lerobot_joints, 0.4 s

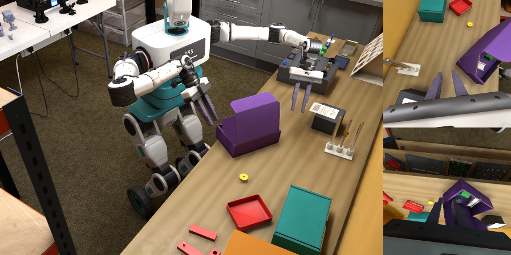R joints 108 41 -92 142 70 -84 92, 396 -97 132, 57 13 -81, -21 98 1, 30. L joints 89 46 -73 79 -81 82 -21, 592 214 145, 23 -40 -89, -81 -58 5, 30. Torso joints 281. Base. Camera 1157 -957 1064, -54 53 -65, 68 73 2
{"right_j1.pos": 108.2, "right_j2.pos": 40.8, "right_j3.pos": -92.4, "right_j4.pos": 142.3, "right_j5.pos": 70.1, "right_j6.pos": -84.5, "right_j7.pos": 92.2, "right_grip.pos": 23, "left_j1.pos": 89.5, "left_j2.pos": 46.5, "left_j3.pos": -72.5, "left_j4.pos": 79.0, "left_j5.pos": -81.1, "left_j6.pos": 82.2, "left_j7.pos": -20.5, "left_grip.pos": 23, "t1.pos": 281.2, "forward.pos": 0.0, "left.pos": 0.0, "turn_left.pos": 0.0}

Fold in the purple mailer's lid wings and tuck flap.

{"right_j1.pos": 106.9, "right_j2.pos": 38.8, "right_j3.pos": -98.4, "right_j4.pos": 142.0, "right_j5.pos": 60.2, "right_j6.pos": -85.9, "right_j7.pos": 85.6, "right_grip.pos": 23, "left_j1.pos": 89.3, "left_j2.pos": 58.3, "left_j3.pos": -74.2, "left_j4.pos": 106.9, "left_j5.pos": -90.7, "left_j6.pos": 77.1, "left_j7.pos": -12.6, "left_grip.pos": 23, "t1.pos": 283.9, "forward.pos": 0.0, "left.pos": 0.0, "turn_left.pos": 0.0}
